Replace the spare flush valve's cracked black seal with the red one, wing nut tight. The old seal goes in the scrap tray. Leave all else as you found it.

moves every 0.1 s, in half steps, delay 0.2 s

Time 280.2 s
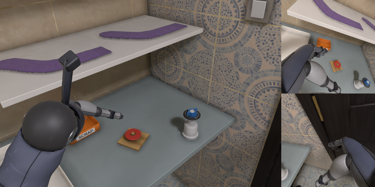C532 R615618377444564552574511567096t515488623i521606624m504606625r487607622l472604602e658641288 L470581359554557561581482444096t515512623i521394624m504394625r487393622l472396602e429605268

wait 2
R494500501500498500500
R485502505501496503500
R476506509500492504500e493508512
R468506511499488506500e488510519
R458506511499486506500e489510521
R449506513500484507500e487510525
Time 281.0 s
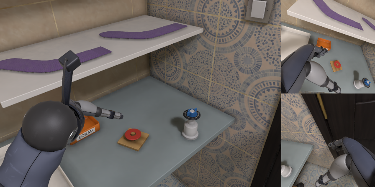C532 R610619379439563548569513571096t515488623i521606624m504606625r487607622l472604602e656642291 L470581359554557561581482444096t515512623i521394624m504394625r487393622l472396602e429605268

R439508514501482510500e485510528
R429508515500478512500e482510533
R422504513498474511500e480510540
R414502510501472510500e476508542
R406502508501472510500e474508545
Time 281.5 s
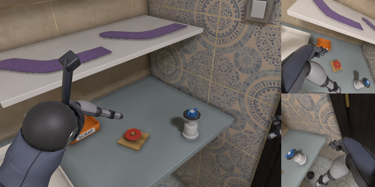C532 R589621382424556532550520584096t515488623i521606624m504606625r487607622l472604602e652645300 L470580359554557561581483444096t515512623i521394624m504394625r487393622l472396602e429605268

R402500503501470510500e472506549
R400498499500470512500e471504550
R401498497496474510500e466502554
R403500497493478507500e460500557
R405500498491484506500e456498560
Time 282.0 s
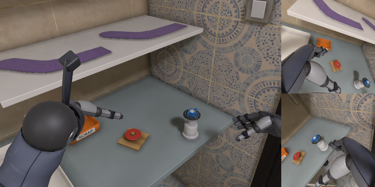C532 R561620382413549509524525594096t515488623i521606624m504606625r487607622l472604602e644646314 L470580359554557561581483444096t515512623i521394624m504394625r487393622l472396602e429605268

R408500497488488504500e451494564
R412498495488490500500e450488565
R414498494489494495500e448480564
R418496492490496494500e448472564
R422494489494496491500e452468562
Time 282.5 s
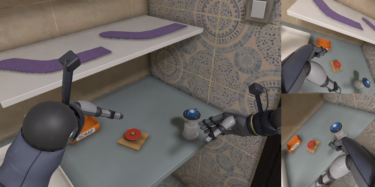C532 R538621380413549496515534593096t515488623i521606624m504606625r487607622l472604602e630643332 L470581359554557561581483444096t515512623i521394624m504394625r487393622l472396602e429604268

R426496490497496489500e454462559
R434496489500498486500e454454556
R443494493501502484500e456450553
R451494496505504484500e461446548
R459494498508504484500e465446542
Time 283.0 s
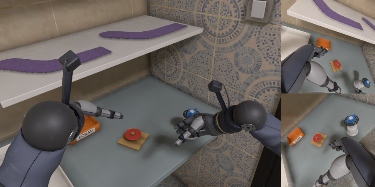C532 R518620377419559493518535592096t515488623i521606624m504606625r487607622l472604602e617632348 L470581359554557561581483444096t515512623i521394624m504394625r487393622l472396602e429604268

R467494503509508482500e467442538
R472492506511510483500e469438535
R479492511512510484500e475440529
R487490513514510485500e481444523
R492490516513512487500e483444520
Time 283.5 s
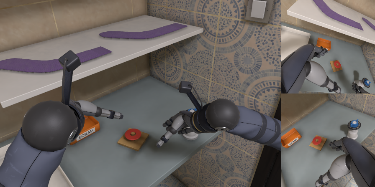C532 R510619379430571506529522593096t515488623i521606624m504606625r487607622l472604602e608615358 L470581359554557561581482444096t515512623i521394624m504394625r487393622l472396602e429605268

R497490520512512489500e483448516
R500488519514512490500e485454512
R504486517514512490500e489458510
R504486517511510493500e493460507
R505490515510508495500e497468505
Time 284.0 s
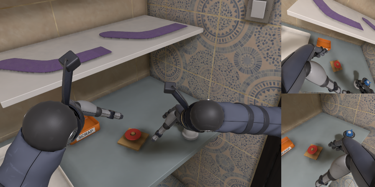C532 R510615385440577524543505590096t515488623i521606624m504606625r487607622l472604602e604602362 L470581359554557561581482444096t515512623i521394624m504394625r487393622l472396602e429604268

R506492513508508495500e493476503
R504492509505506496500e492484502
R501494506504504498500e494490501
R501496503e497494501
R502498501503500499500e500498500
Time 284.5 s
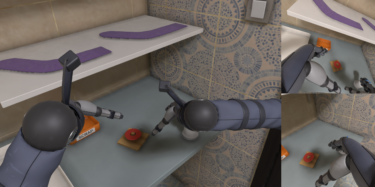C532 R511613389445577532548498588096t515488623i521606624m504606625r487607622l472604602e602596363 L470581359554557561581482444096t515512623i521394624m504394625r487393622l472396602e429604268

Re504498500
hold
hold
R488504497
R477508495e477490502
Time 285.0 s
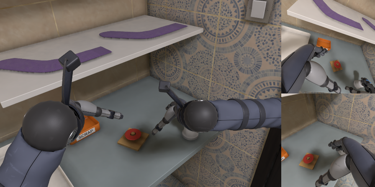C532 R511613389445577533548497588096t515488623i521606624m504606625r487607622l472604602e603595363 L470581359554557561581482444096t515512623i521394624m504394625r487393622l472396602e429605268

R465512492498502499500e463482503
R457512490500504500500e456478503
R463512491e466478502
R474508493e474486500
hold
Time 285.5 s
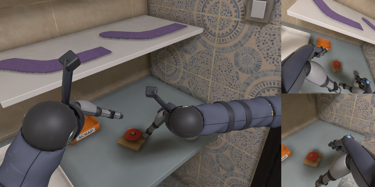C532 R501617387445577534549497587096t515488623i521606624m504606625r487607622l472604602e593591364 L470581359554557561581482444096t515512623i521394624m504394625r487393622l472396602e429605268

R498502499
hold
hold
B500500499
B504500492
B511500479
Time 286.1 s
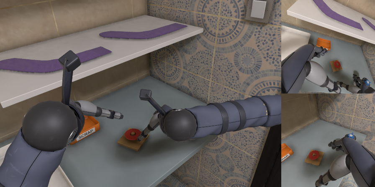C532 R500617386445577534549497587096t515488623i521606624m504606625r487607622l472604602e592590364 L470581359555557561581482444096t515512623i521394624m504394625r487393622l472396602e429605268

B518499464
R503504507 L502504508 B523499451
R504502505 B528498442
B532498435
L503498502 B534498431
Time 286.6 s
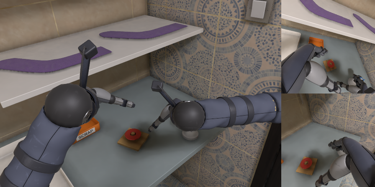C532 R516617400450577540560497580096t515488623i521606624m504606625r487607622l472604602e606590366 L482581377562557554573482435096t515512623i521394624m504394625r487393622l472396602e431605296

R502500501 B534498430
R502500501500502500500 L503500499 B533498433
B530498439
R499498497500500500500 B525499449
L498498496 B519499461
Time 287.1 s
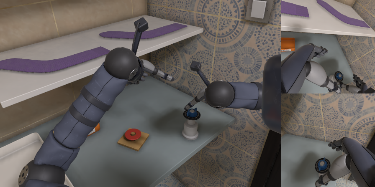C532 R556617423464577553581497559096t515488623i521606624m504606625r487607622l472604602e630590365 L518581410575557534552482416096t515512623i521394624m504394625r487393622l472396602e443604343

L495498497 B513499474
R498498496 B506500489
R495498497 L495498497
hold
hold
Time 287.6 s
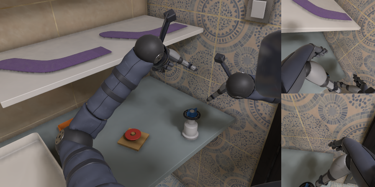C532 R569617428468577555585497553096t515488623i521606624m504606625r487607622l472604602e638590364 L529581419577557528545482412096t515512623i521394624m504394625r487393622l472396602e449605357

hold
hold
hold
hold
hold
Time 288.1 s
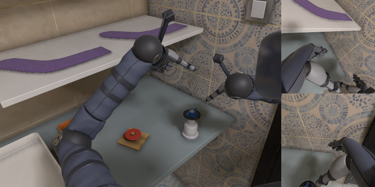C532 R568617427468577556585497553096t515488623i521606624m504606625r487607622l472604602e637590364 L528581418577557528545482412096t515512623i521394624m504394625r487393622l472396602e449605357

hold
hold
R500490500e500490500 L500490500e500490500
R500474500e500476500 L500474500e500476500
R500462500e500464500 L499462497e500464500
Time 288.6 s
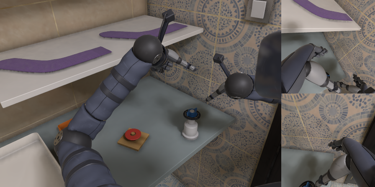C532 R568616427468577555585497553096t515488623i521606624m504606625r487607622l472604602e637589364 L528580418577557528545482412096t515512623i521394624m504394625r487393622l472396602e449604357

R499460497e500460500 L499460497e500460500
R499466497e500464500 L500466500e498466499
R500482500e500480500 L500482500e498480499
L500496500
hold
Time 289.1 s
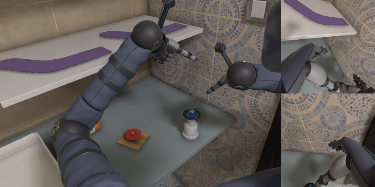C532 R568607427468577556585497553096t515488623i521606624m504606625r487607622l472604602e637580364 L528571418577557528545483412096t515512623i521394624m504394625r487393622l472396602e449595357

hold
hold
hold
hold
Li501500500r500511501l500502501
Li502500500m501500500r500542494l502524507
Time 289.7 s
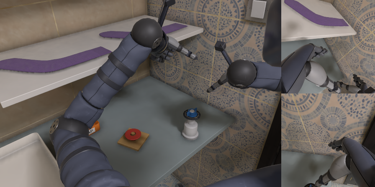C532 R568607427468577556585497553096t515488623i521606624m504606625r487607622l472604602e637580364 L528571418577557528545482412096t515512623i521394624m504394625r487393622l472396602e449595357

Lm502500500r502564467l506554496
Li502500500r503552448l507562468
Lr502524454l504539454
Lr501504475l502512462
hold
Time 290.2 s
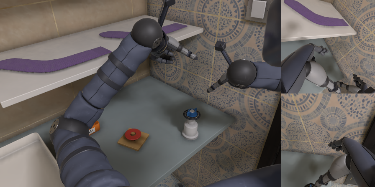C532 R568607427468577556585497553096t515488623i521606624m504606625r487607622l472604602e638580364 L528571418577557528545482412096t515512623i524395624m506394625r490460575l478462577e449595357

Lr500500498
Lr500500498l500500498
Ri501500500r500489501l500498501
Ri502500500m501500500r500458494l502476507
Rm502500500r502436467l506446496
Ri502500500m502500500r503448447l507438468
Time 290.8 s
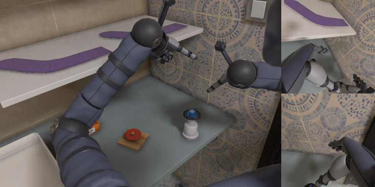C532 R568607427468577556585497553096t515488623i522606624m504606625r487600622l472603603e638580364 L528571418577557528545482412096t515512623i524395624m506394625r490460566l478461560e449595357

Rr502477454l504461454
Rr501496475l501488464
Rr500500493l500500483
Rt500501500i500499500m500499500r500499497l501500495 Lt500499500i500501500m500501500
R494500501497496501500t500509501i500488501m500491500r500500498l501500497 L500508500500502500500t500491501i500512501m500509500
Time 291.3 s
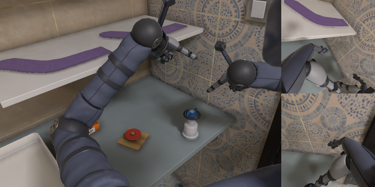C532 R568607427468577556585497552096t515488623i524605624m506606625r490540568l478539564e637580364 L528571418577557528545482412096t515512623i524395624m506394625r490460566l478461560e449595357

R488504504493492500500t500511501i500485501m500488500 L501522503498506499500t500489501i500514501m500512500
R475510510483482497500t500515501i500487500m500488500 L501550506497514501500t500492501i500506500m500512500
R461516518474470493500t500513500i500489500m500488500 L502580508496524500500t500495500i500504500m500505500
R449520522469460490500t500511500i500495500m500488500 L503602511494530499500i500501500m501500500
R440522524465454488500i500495500m500495500 L504614512494534499500t500491501i500506501m500503500r500499499l501500499
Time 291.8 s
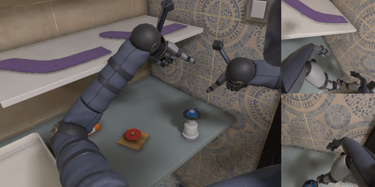C532 R563610429464584541577502564072t515504624i524588625m506592625r490540566l479539560e635579365 L529582419580558518535480408080t515502624i524406625m506407625r490460566l478461560e447602354

R443522524470450484500m500496500 L505620515497534501500t500498500i500501500m500501500r500499500l501500500
R447522521480448478500t500506500i500496500l500500499 L502620515501532503500t500492501i500504500m500505500r500500499l500500499
R452524517490446475500t500500501i500499500m501500500 L500618519505528503500t500502500i500498500m500501500r500500501l500501500e500540474
R456524515499444471500t500499500m500499500 L499616525512524503500
R459522512507444474500t500498500m500499500 L497616528518522502500i500498500m500499500
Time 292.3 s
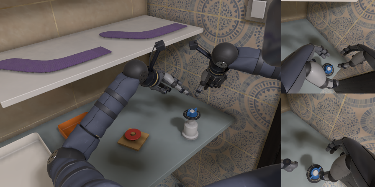C532 R549616433469595505545510589057t515512624i524583625m506584625r490540566l479539560e622577370 L530611421581559494508479403069t515495625i524411626m506409625r490460565l479461559e445617346

R462522512511446474500 L495616530519522500500
R465522511512448477500 L495610530518520502500l500499500
R467520508513452480500 L495600527518518502500
R474516505512464484500 L497576520514514500500
R482510503508476491500 L497548512510508499500
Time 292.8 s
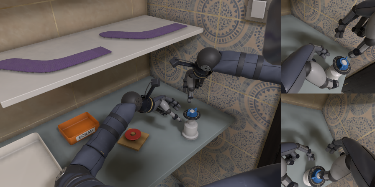C532 R538623437495600502491497600058t515510625i524583625m506584625r490540566l478539559e614577372 L529646430578561485485495401074t515498625i524409626m506409625r490460566l479461560e452628342

R492504502505488496500 L499522506
R498502499 L502506501502500501500
hold
hold
L501502498t500502500m500501500
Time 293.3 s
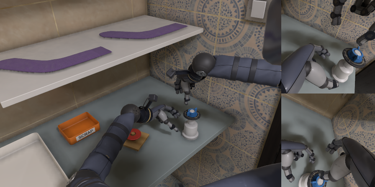C532 R535625437499600506479494598058t515510625i524583625m506584625r490540566l478539559e613577372 L529652432577562485481500402074t515498625i524409626m506409625r490460566l478461560e455630342

R500506500 L511508497t500499500
R500514500 L526514492t500492500i500504500m500505500r500500498l501500498
R498522499500498500500 L544518490t500497500m500505500r500500499l501500500
R499528497 L554520489t500498500i500504500m500505500
R499522497 L550516488t500498500i500504500m500505500r500500501l500500501
